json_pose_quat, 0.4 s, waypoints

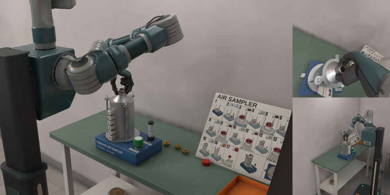R 416 -37 279, -1 -1 -100, 89 -45 0, 28, tips 15 25 124, 24 67 125, 6 69 125, -10 43 56, -22 42 51. Base. Camera -692 -896 772, 78 51 -35, 55 -84 -1
{"arm": {"position": [0.416, -0.037, 0.279], "rotation": [0.002, 0.850, 0.526, -0.008], "gripper": 0.028, "thumb": [0.015, 0.025, 0.124], "index": [0.024, 0.067, 0.125], "middle": [0.006, 0.069, 0.125], "ring": [-0.010, 0.043, 0.056], "little": [-0.022, 0.042, 0.051]}, "base": [0.000, 0.000, 0.000]}

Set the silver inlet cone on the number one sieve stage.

{"arm": {"position": [0.416, -0.038, 0.279], "gripper": 0.032, "thumb": [0.015, 0.023, 0.124], "index": [0.024, 0.070, 0.125], "middle": [0.006, 0.072, 0.126], "ring": [-0.011, 0.042, 0.056], "little": [-0.021, 0.042, 0.051]}}
